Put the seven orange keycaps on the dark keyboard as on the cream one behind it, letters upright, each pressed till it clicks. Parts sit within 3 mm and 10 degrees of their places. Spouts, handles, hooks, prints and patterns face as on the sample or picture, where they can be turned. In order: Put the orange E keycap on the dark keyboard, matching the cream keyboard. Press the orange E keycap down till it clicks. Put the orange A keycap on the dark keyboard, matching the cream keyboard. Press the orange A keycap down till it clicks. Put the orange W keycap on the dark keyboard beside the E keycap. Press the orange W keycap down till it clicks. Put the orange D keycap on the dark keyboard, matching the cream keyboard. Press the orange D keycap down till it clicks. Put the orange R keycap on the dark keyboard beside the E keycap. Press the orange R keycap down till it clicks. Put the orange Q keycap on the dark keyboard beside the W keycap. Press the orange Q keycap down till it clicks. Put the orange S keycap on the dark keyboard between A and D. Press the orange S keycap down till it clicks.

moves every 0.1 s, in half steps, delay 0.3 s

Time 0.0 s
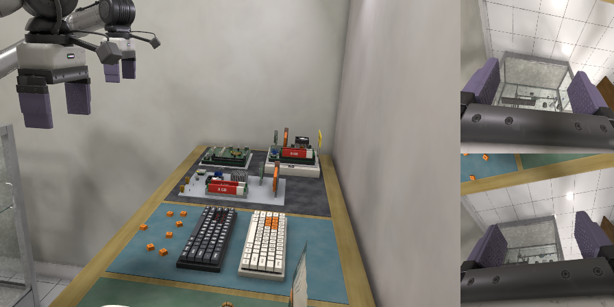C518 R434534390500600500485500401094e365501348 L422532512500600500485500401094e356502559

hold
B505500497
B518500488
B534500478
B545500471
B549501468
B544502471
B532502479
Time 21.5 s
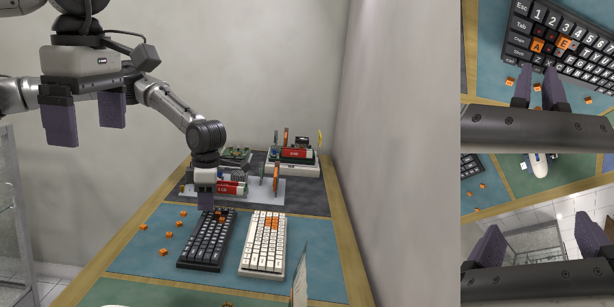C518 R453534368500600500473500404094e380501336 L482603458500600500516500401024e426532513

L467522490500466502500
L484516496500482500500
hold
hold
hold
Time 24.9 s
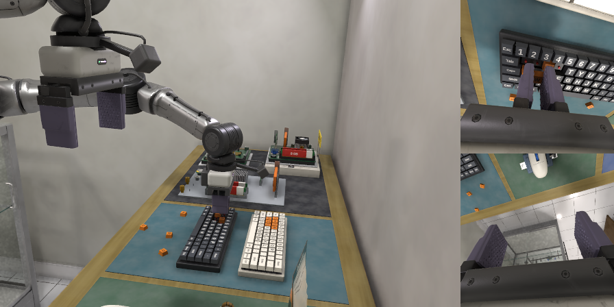C518 R453534368500600500473500404094e380501336 L497604457500600500486499401013e430539500

hold
L502504500
L502510500
L502514500502502500500
L500512500502502500510
L500506500500500500507
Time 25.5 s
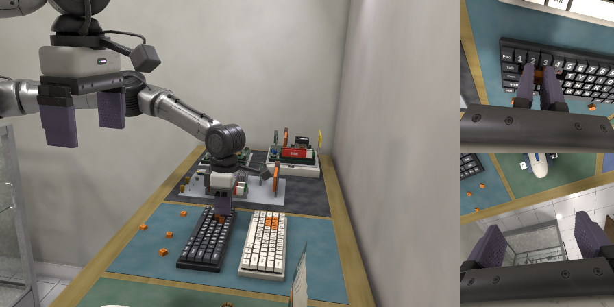C518 R453534368500600500473500404094e380501336 L497605457500600499485499401013e430540499

L500502500
hold
hold
hold
hold
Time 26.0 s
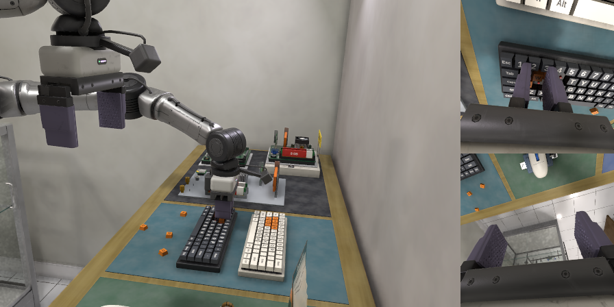C518 R453534369500600500473500404094e380501336 L498607458500600500485500401023e430541499

hold
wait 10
L498496500500500500490
L496490500500500500486
hold
hold
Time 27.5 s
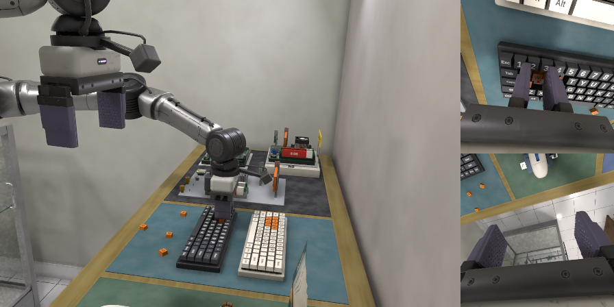C518 R453534368500600500473500404094e380501336 L498607457500600500484500401020e430541499

hold
hold
hold
hold
L500508500
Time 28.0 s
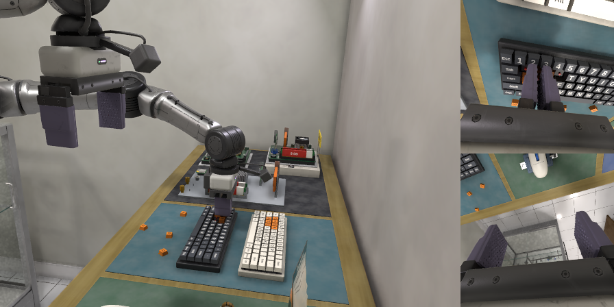C518 R453534368500600500473500404094e380501336 L497606457500600500484500401002e430540500

L500518500
L500526500
L500534500
L500536500
hold
hold
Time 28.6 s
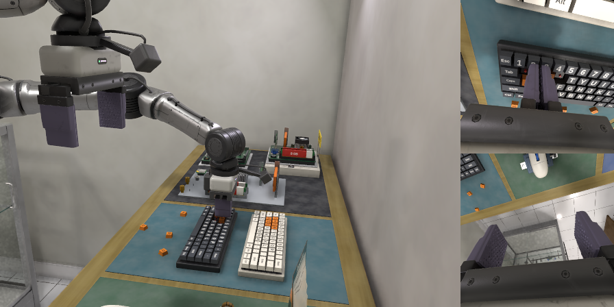C518 R453534369500600500473500404094e380501336 L497607457500600500485500401002e430541499

hold
hold
hold
L500508500
L496484500500500500522
L476476495500504500500
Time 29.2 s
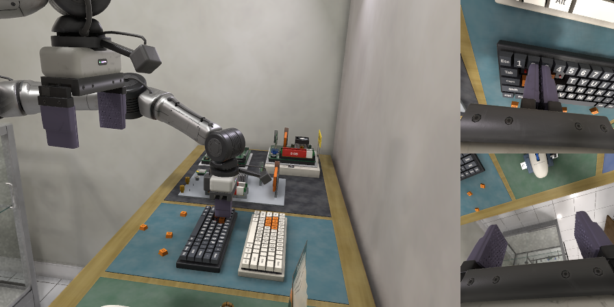C518 R453534369500600500473500404094e380501335 L497607457500600500485500401002e430541500

L454478493500508500500e490464539
L435488491500510500500e487462547
L421492487500512500500e485464549
L411496484500514500500
L405496484500516500500
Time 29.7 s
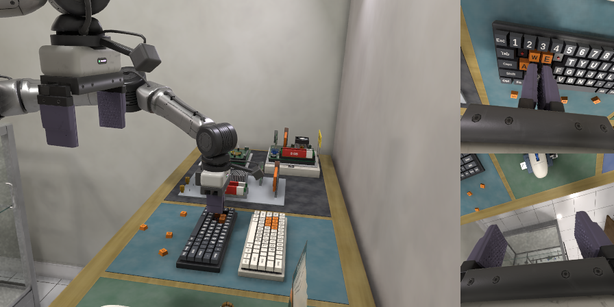C518 R453533369500600500473500404094e380501336 L488603456500600500480500402015e428535507

L401500483500516502500
L401504483500516502500
L411510484500514502500e490486521
L425516486500512500500
L443520488500510500500
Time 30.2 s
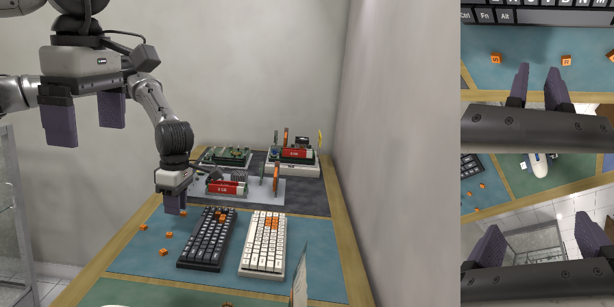C518 R453534368500600500473500404094e380501336 L463603452500600500466500406024e424529519

L461520492500508502500
L480512496
L494504499
hold
hold
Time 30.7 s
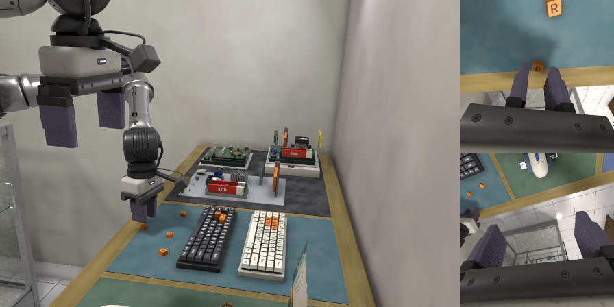C518 R453534368500600500473500404094e380501335 L449607449500600500458500409024e424529520

L500518500
L500534500500502500500
L500534500
L500522500
hold
L500504500
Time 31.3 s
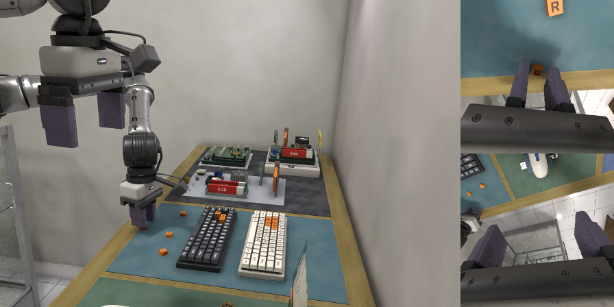C518 R453534368500600500473500404094e380501335 L449612450500600500458500409024e424532519

L500500500500500500485
hold
hold
hold
hold
hold
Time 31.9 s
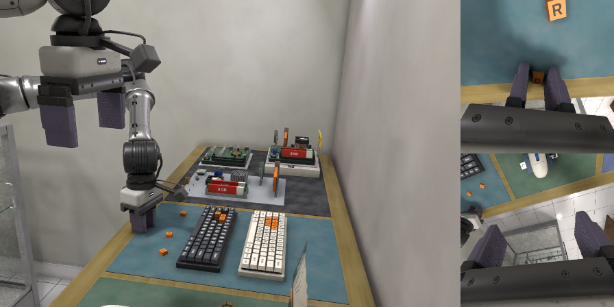C518 R453534368500600500473500404094e380501335 L449614450500600500458500409024e425533519

hold
hold
L510494501500496500495
L522482502500492500500
L542466503500488500500e498482498
L560460505500488500500e501482490
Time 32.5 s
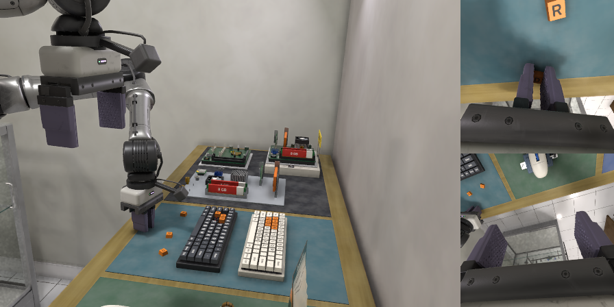C518 R453534368500600500473500404094e380501335 L449613450500600500458500409013e424532519

L578464507500486500500e504490484
L588472508500484498500e509500475
L595484510500484498500e514510465
L596494508500486500500e517518456
L590502508500486500500e517524452
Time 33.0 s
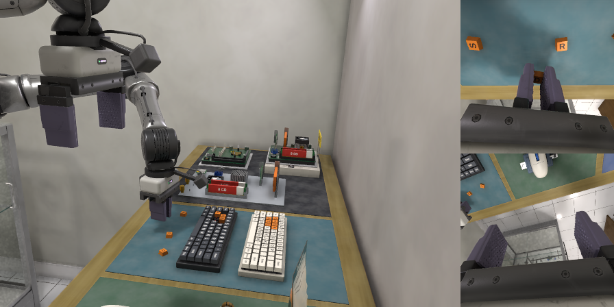C518 R453534368500600500473500404094e380501335 L465605451500600500469500405013e425530515

L580506507500486498500e515524451
L562508507500490498500
L544508503500492498500
L522506502
hold
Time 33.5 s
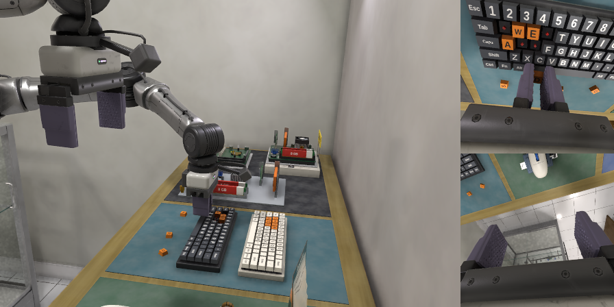C518 R453534368500600500473500404094e380501335 L488604453499600500482500402013e429536503

hold
L500500500
hold
L502506498
L502514500
